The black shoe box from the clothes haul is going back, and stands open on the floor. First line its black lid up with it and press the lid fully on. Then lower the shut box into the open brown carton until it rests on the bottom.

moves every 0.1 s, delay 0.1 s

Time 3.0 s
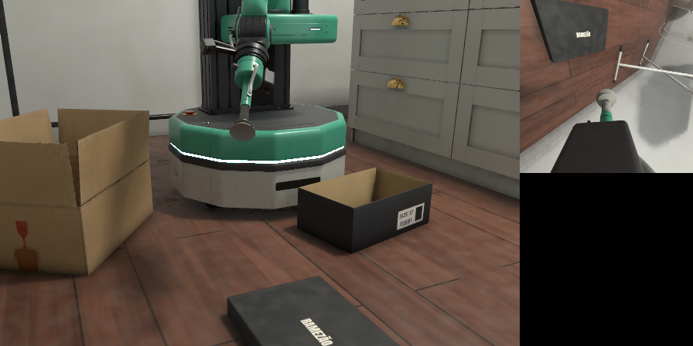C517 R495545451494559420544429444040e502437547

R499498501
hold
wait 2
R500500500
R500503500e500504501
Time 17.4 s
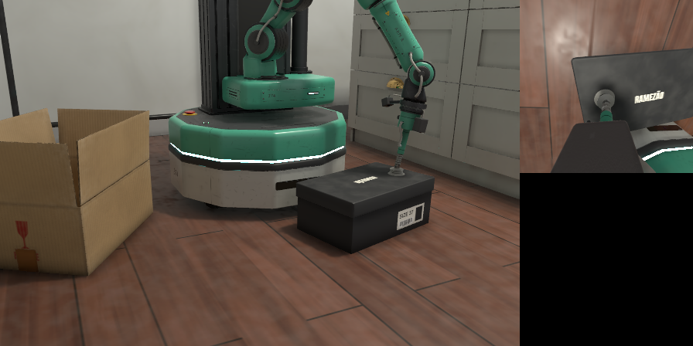C517 R593598561481598495422482440000e561469586

R500508500
R500507500
R500506499
R500506499
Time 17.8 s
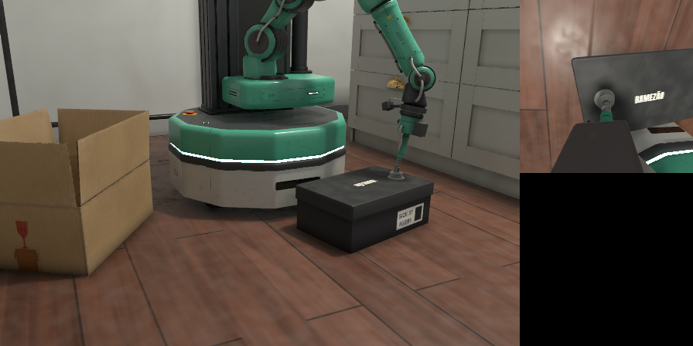C517 R593601561480598495422480440000e563471585

hold
hold
R500505500500500499530
hold
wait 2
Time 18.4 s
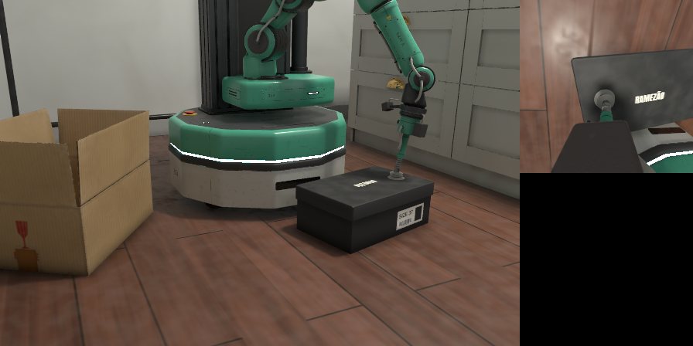C517 R593601561480598495422481440040e563472585

hold
hold
R500494500
R500482500
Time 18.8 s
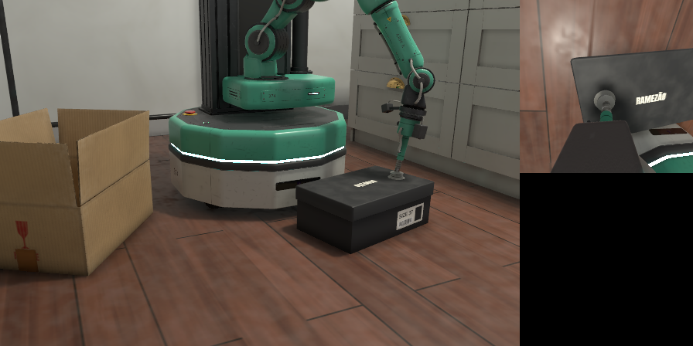C517 R593602561481598495422481440040e563472585

R497472498500503498500
R492469495501508493500
R486475492501513490500
R482485490501515489500
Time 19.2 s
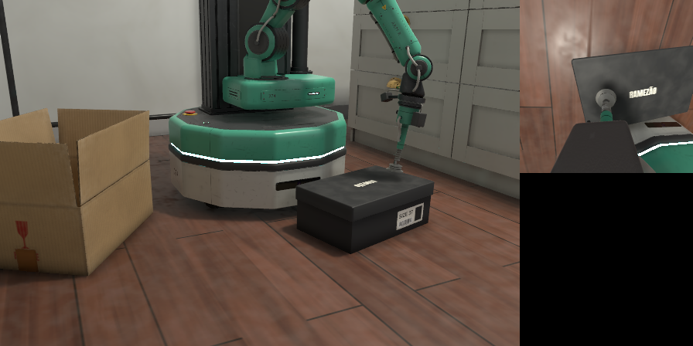C517 R592593560485599496418485444040e557464586

R480493489501515489500
R479497489501515489500
R479499488501515489500
R478500488501515489500
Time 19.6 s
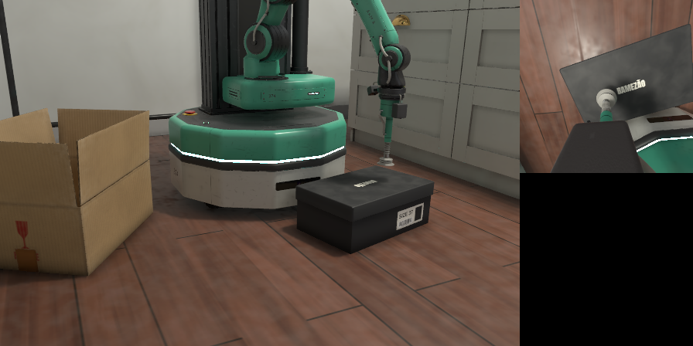C517 R584589555500600499407500463040e545456584

R477501488501516489500
R476503487501516489500
R477509488501513491460
R482516490500508494500
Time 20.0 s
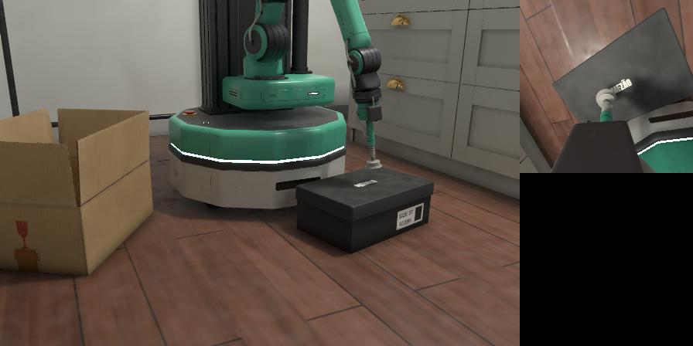C517 R575589550517599499402516485040e535454582

R490520494
R496520498499501499500
R499517500
R499514500
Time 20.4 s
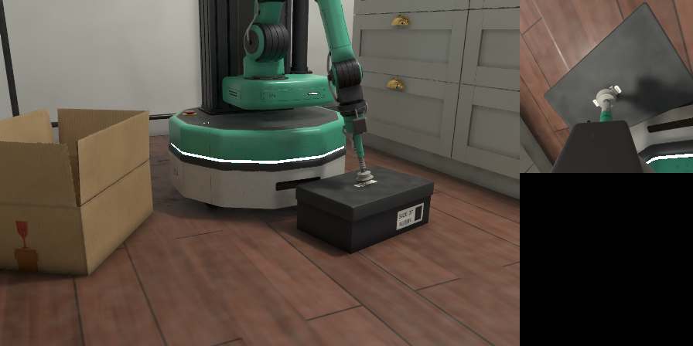C517 R570597548522597498403522492000e533460578

R500511500
R499510501
R499508501
hold
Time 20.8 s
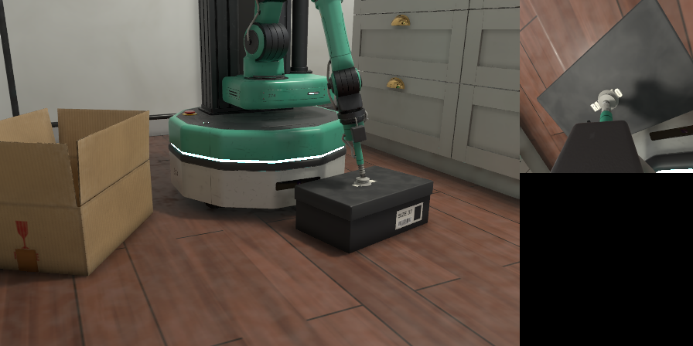C517 R571601547522598497403522492000e534463577

hold
hold
R498503503e498501501
R498498503e497495502
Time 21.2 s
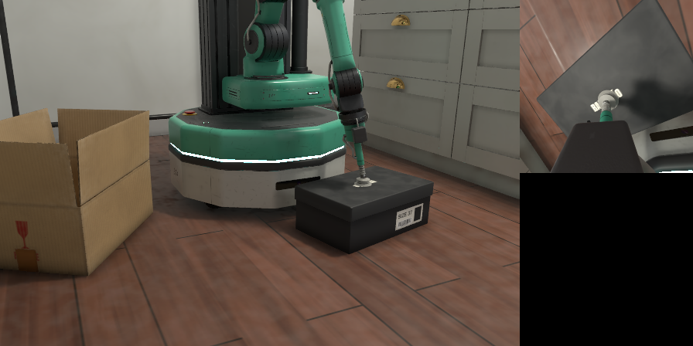C517 R571601547521598498403521492000e535463576

R498490502e496489503
R501480499e496481503
R501473498e498474501
R501470500e498471502
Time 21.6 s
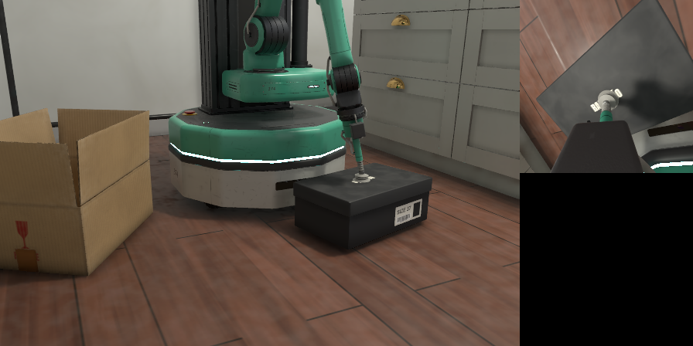C517 R570597548522598497403521492000e535459576

R501468500e497470503
R501470499e497472503
R500475499e497476502
R501478499500500498500e498479501
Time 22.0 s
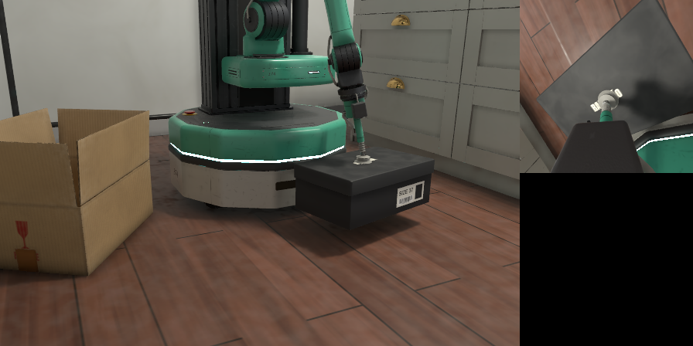C517 R570585548522598497403521492000e535446576

R501478499e498479501
R500478499e498478502
R500478499e498478502
R500478500e499478502
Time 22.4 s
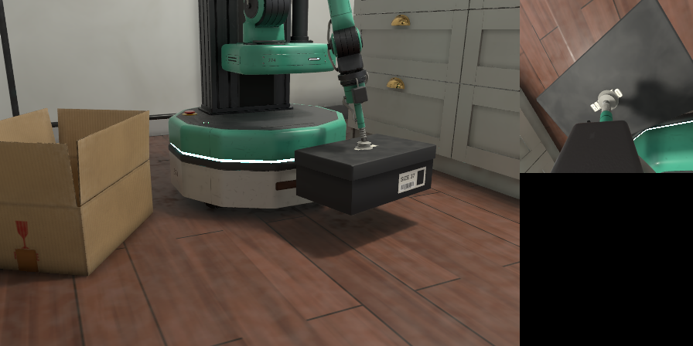C517 R570576548523597497403522492000e534437576

R501477500e499478502
R501477499e499478502
R501477499e498478502
R500477499e498478503
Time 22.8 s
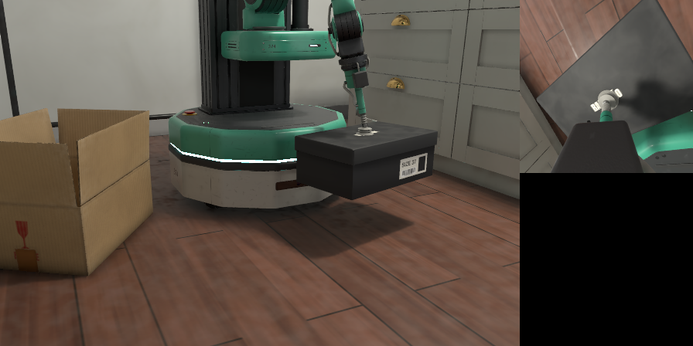C517 R570567548523597497403522492000e535428576

R500478500e498479503
R500482500e499482501
R500487499e500486500
R501493499e500492500
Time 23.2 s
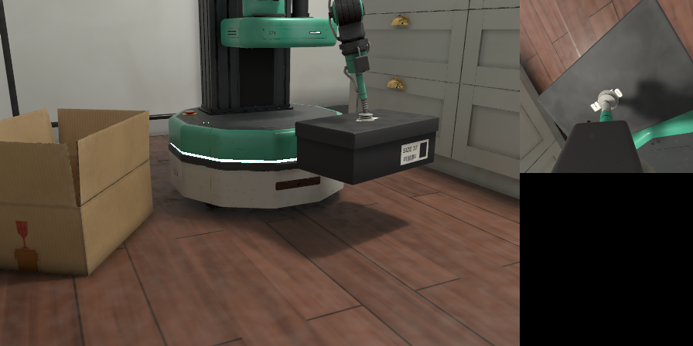C517 R570558548523597497403522492000e535419576

Re499497502
Re498499503
R500498499e497499503
Re498499503
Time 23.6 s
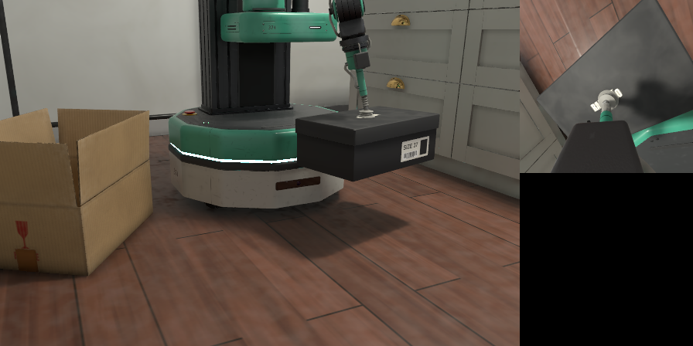C517 R570557548523597497403522492000e535418575

Re498500503
Re498501503
R500500500
R497493495500502499500
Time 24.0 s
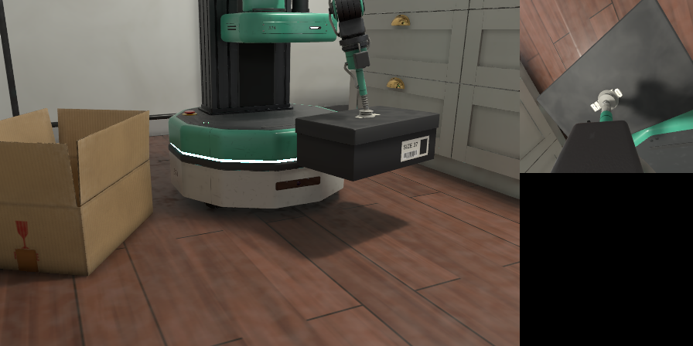C517 R570556548523597497403522492000e535417575

R492482486500506499500
R486471478500510499500
R479466475501513500500
R473464474501516500500
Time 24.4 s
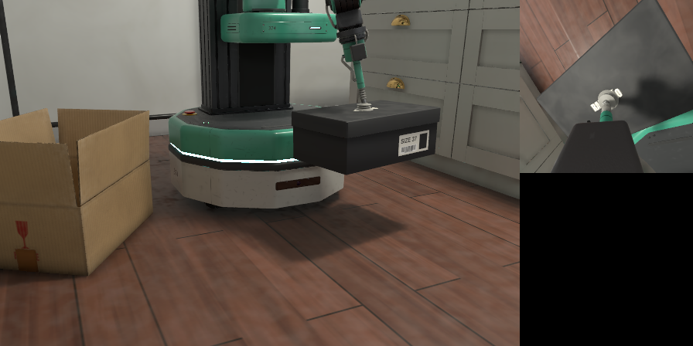C517 R567550543523597496403523500000e532412575

R467465474500518500500
R463468477500519499500
R460472479500519500500
R459476482500519500500
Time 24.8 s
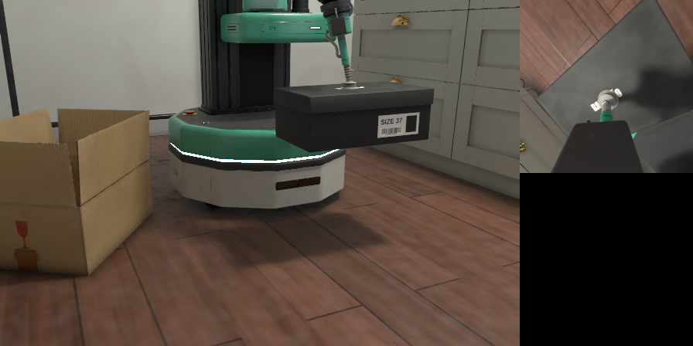C517 R554536533521597491406523524000e522402578

R459479484500519500500
R459482487499519500500
R459484489500519500500
R459486490500519500500
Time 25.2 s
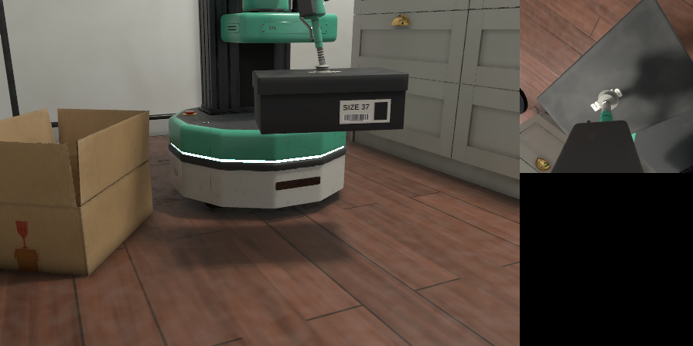C517 R537527526518597486416522549000e514397583

R459488491500519500500
R459489492499519500500
R459490492499519500500
R459492494500519501500
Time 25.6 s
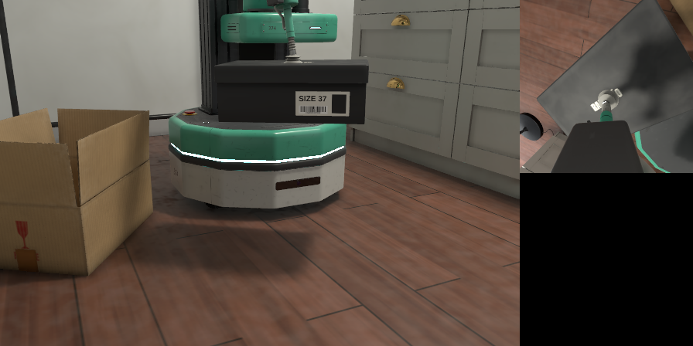C517 R520521523514597482432522570000e508395587

R459493495500519501500
R459493495500519500500
R459494496499519500500
R458494496499519500500
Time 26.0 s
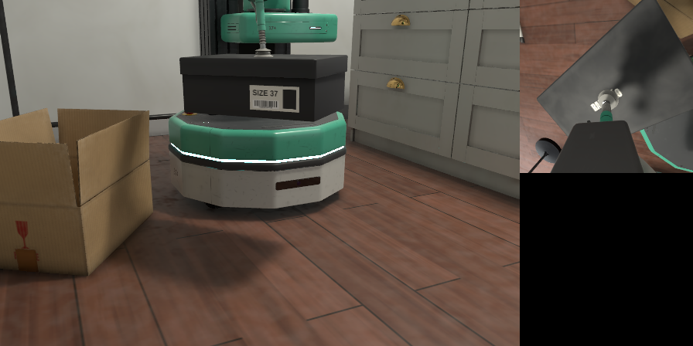C517 R503518521508598480454522586000e504394588

R458495497500519501500
R458496497500519501500
R458497498500519501500
R457497499499519500500
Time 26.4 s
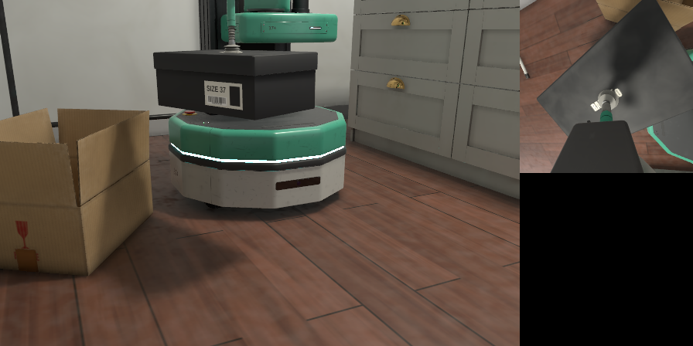C517 R485516520502598479479521596000e500394588

R456497500499519500500
R455498500499519501500
R455498500500519501500
R454499500500519501500
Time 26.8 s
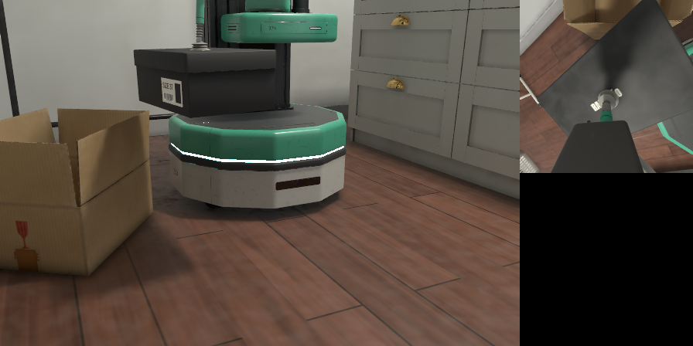C517 R467515520496598479506521598000e495395586

R453500502500519501500
R451501503499519501500
R448501503499519501500
R446501504500519501500
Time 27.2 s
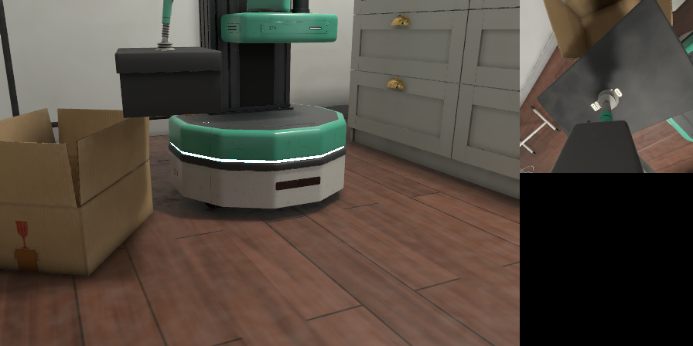C517 R448515520491598482533520592000e488397583

R445502505500518501500
R445503506500517501500
R445504507499516502500
R444505508499512502500
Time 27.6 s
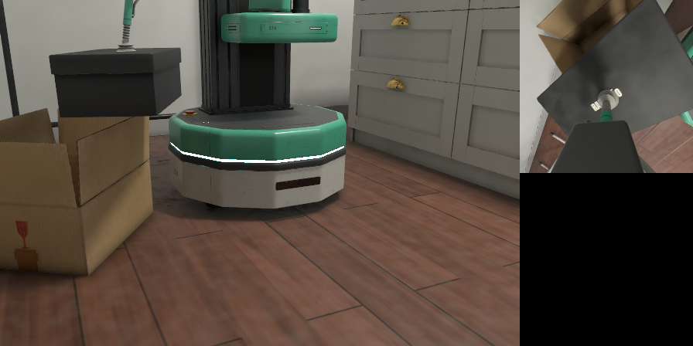C517 R425515523487598486556519581000e477402579

R445506510500507501500
R446506510500503501500
R449506510
R455507510
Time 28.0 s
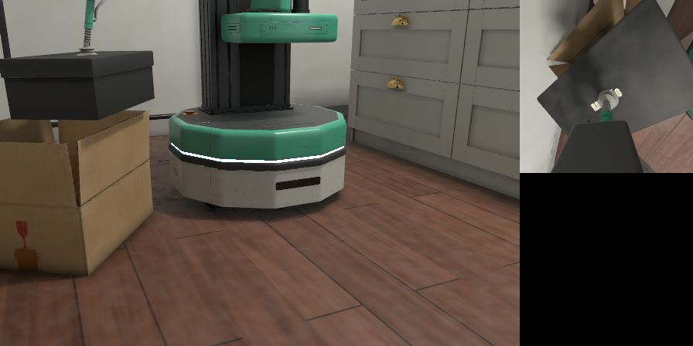C517 R402518526486598488565519573000e465410578

R462506510
R470505508
R476504507
R484503504
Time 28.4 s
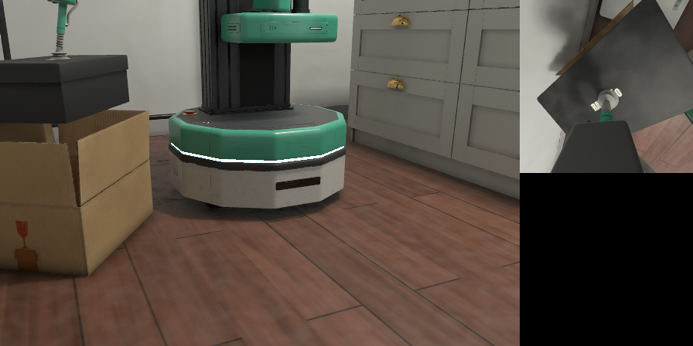C517 R386520531485598487565519573000e455418578

R492502502499500502500
hold
R500500499500500502500
hold
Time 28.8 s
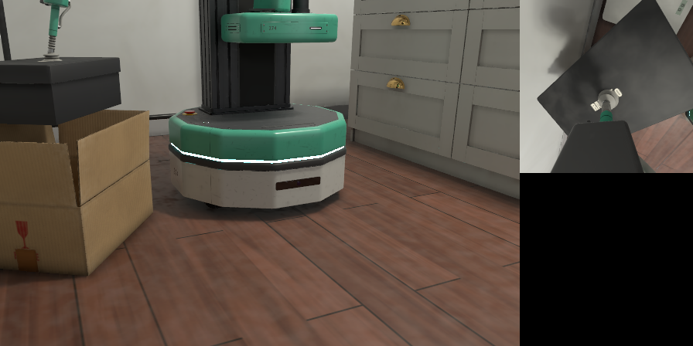C517 R382521532484598487565521573000e453420579

hold
hold
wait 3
R499501499499500501500
hold
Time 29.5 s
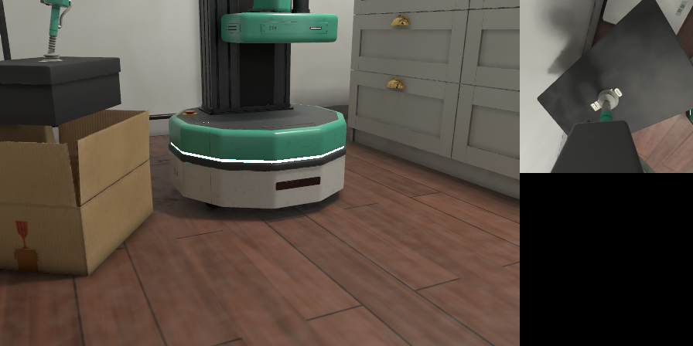C517 R382521532483598487565521573000e454420578

hold
R500502499
R501512500
R502524500
R502535500
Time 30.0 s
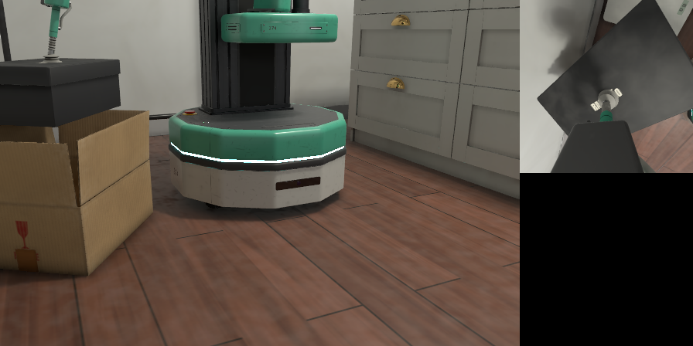C517 R382523532483598487565521573000e453420578

R502539499
R501546500
R500549499
R500552500
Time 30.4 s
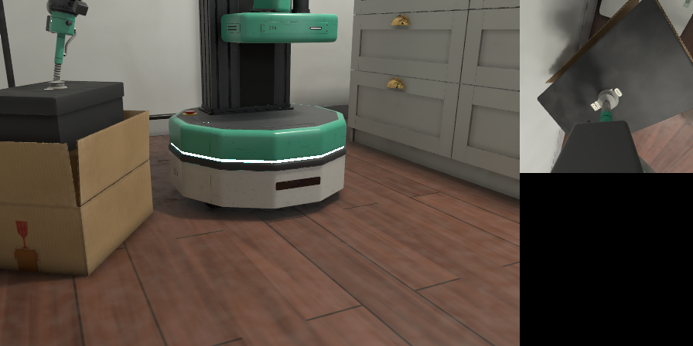C517 R383539532483598487565521573000e450428576

R500552500
R499552500
R499552499
R500551499
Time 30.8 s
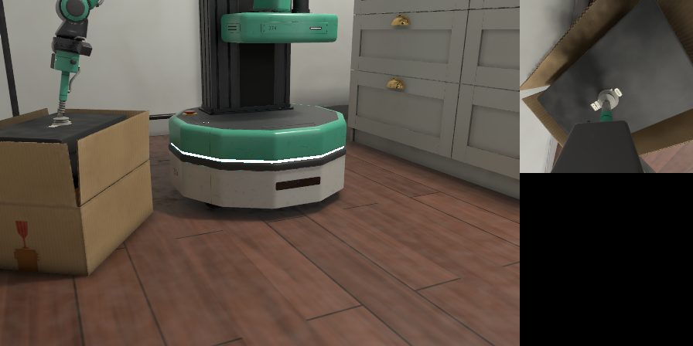C517 R383560532483598487565521573000e445442573

R500549499
R500544500
R499539500
R499532500
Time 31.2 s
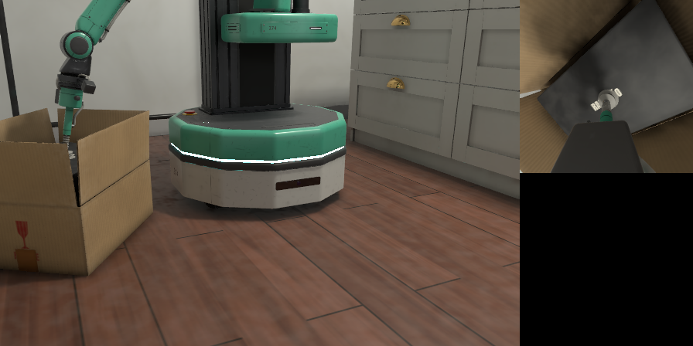C517 R383581532483598487565521573000e442458571

R500528499
R499523499
R499520499
R499517500
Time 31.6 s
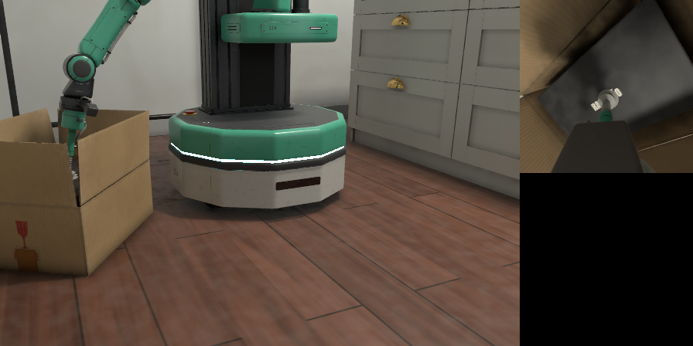C517 R383593532483598487565521573000e442470571

R500515500
R500512500
R500510499
R499507499
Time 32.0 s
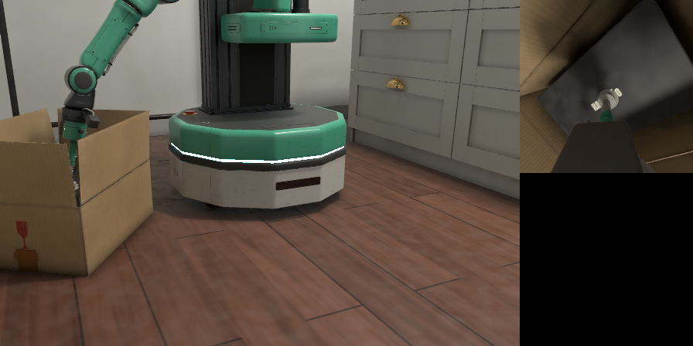C517 R383599532483598487565521573000e442476571

hold
hold
R500506500500500501530
hold
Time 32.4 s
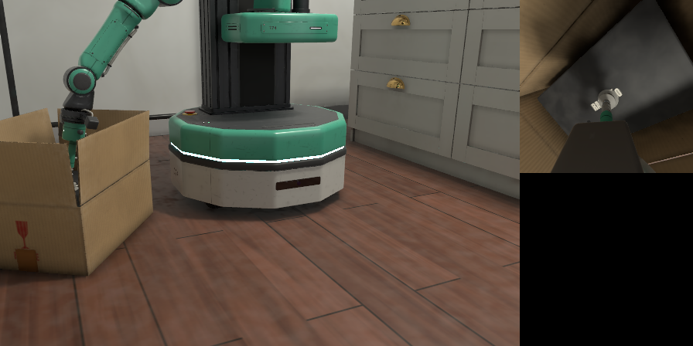C517 R383599532484598487565520573000e442477571

hold
R501504500
R502498501
R502489501
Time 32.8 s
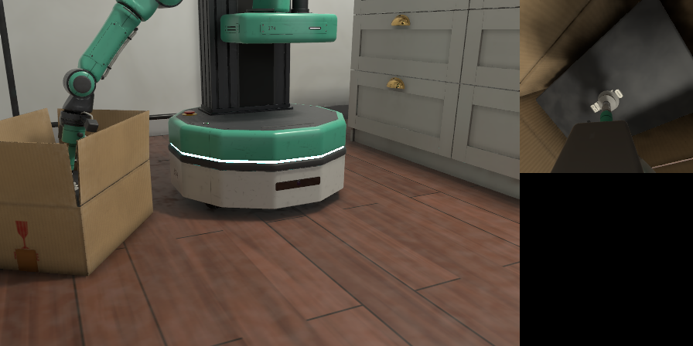C517 R382601532483598487565521573040e442478571

R501478500
R500466499
R500458500
R500452500
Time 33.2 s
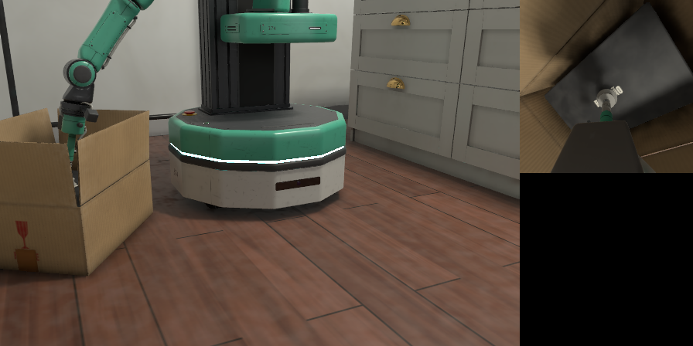C517 R383593532483598487565521573040e442469570

R500447500
R500444500
R500444500
R501445500
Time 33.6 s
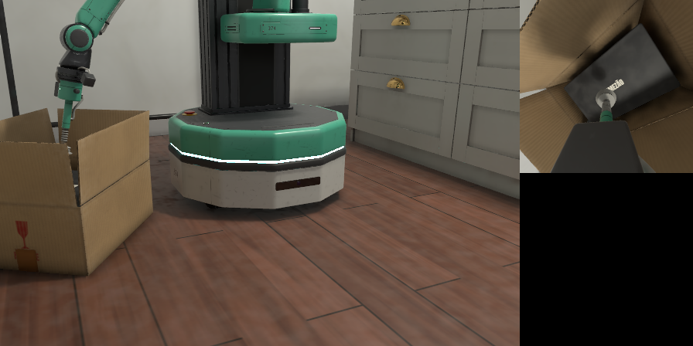C517 R383571532482597487565522573040e444449572

R500446500
R500450500
R501458500
R501474500
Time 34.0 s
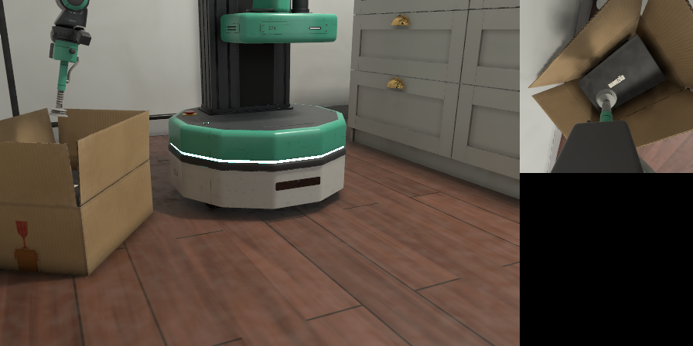C517 R383549532482598487565522573040e448434574

hold
hold
hold
R500499500
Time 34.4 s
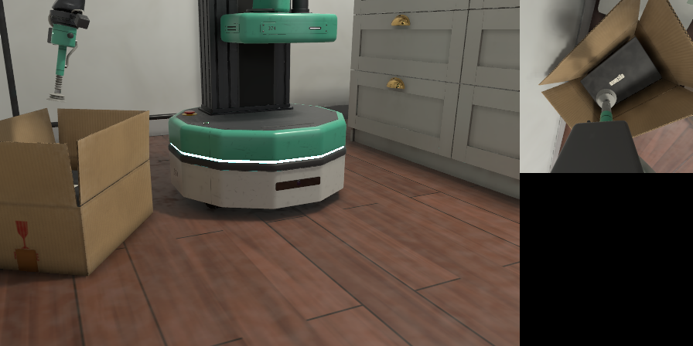C517 R383543532483598487565521573040e449430575

hold
R500498501
R501498501
hold
R501499500
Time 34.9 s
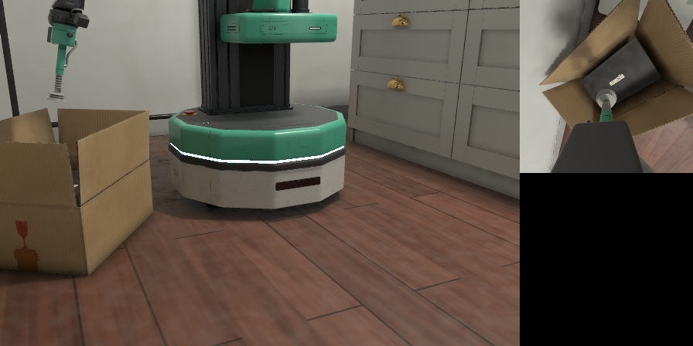C517 R383543532483598487565521573040e449429575

hold
hold
hold
hold
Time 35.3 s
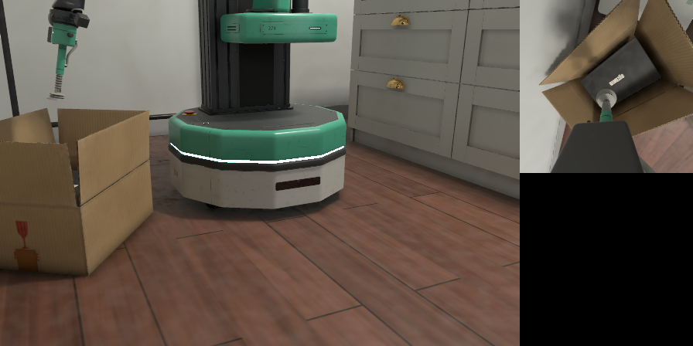C517 R383543532483598487565521573040e449429575

hold
hold
hold
hold
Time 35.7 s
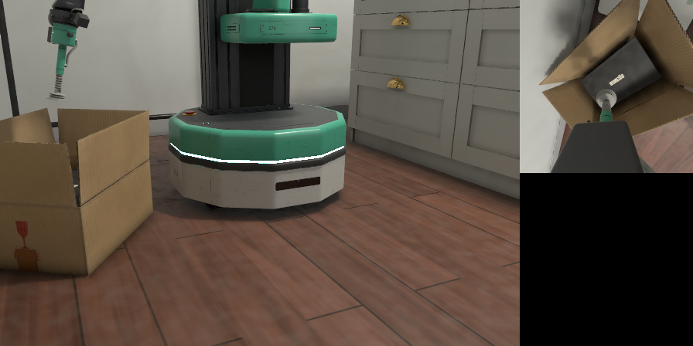C517 R383543532483598487565521573040e449429575

done
